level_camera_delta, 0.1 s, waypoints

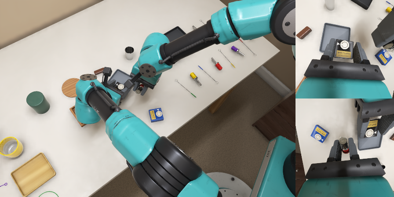R 16 774 425, -22 95 -23, -87 -9 48, 23. L -68 809 441, 43 55 71, 86 -2 -51, 50. Camera 872, 5 90 44, 100 -5 0

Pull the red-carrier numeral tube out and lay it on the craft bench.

R509521507521495485477 L500500500500500500490
